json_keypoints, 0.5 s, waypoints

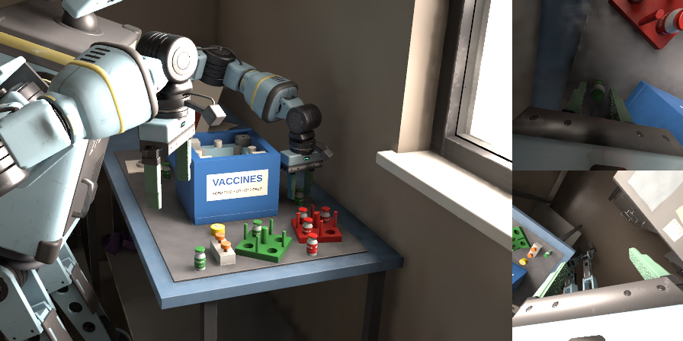R 302 -371 321, 0 0 -100, -25 -97 0, 110. L 556 267 46, 0 0 -100, -85 -52 0, 40. Base. Camera 442 -1310 715, 0 93 -36, 100 1 3
{"right": {"points": [301.7, -371.6, 440.5, 318.7, -308.5, 320.7, 285.7, -434.3, 320.4]}, "left": {"points": [556.5, 267.0, 166.2, 530.3, 251.4, 46.2, 581.9, 283.0, 46.1]}, "base": [0.0, 0.0, 0.000]}

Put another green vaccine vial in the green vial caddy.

{"right": {"points": [301.6, -371.5, 440.5, 318.6, -308.5, 320.7, 285.6, -434.2, 320.3]}, "left": {"points": [556.2, 265.8, 168.2, 539.8, 256.2, 48.2, 571.8, 275.8, 48.2]}, "base": [-0.3, 0.4, 0.000]}
